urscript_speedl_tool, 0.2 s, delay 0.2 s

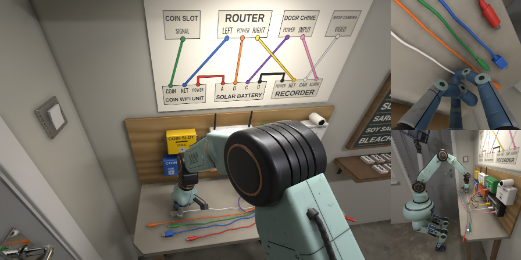R -54 654 398, -15 99 -5, -93 -16 -34, 12, tips 0 28 102, 6 3 144, -6 4 145. Base. Head -8 34. Camera 1428, 0 56 83, 100 0 0

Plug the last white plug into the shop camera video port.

speedl(in_tool([0.002, 0.010, -0.094, 0.00, 0.00, 0.00]), a=5)
rq_move(218)
set_thumb([0.000, 0.000, 0.000])
set_index([0.000, 0.000, 0.000])
set_middle([0.000, 0.000, 0.000])
set_base([0.000, 0.000, 0.00])
set_head([0.00, 0.00])
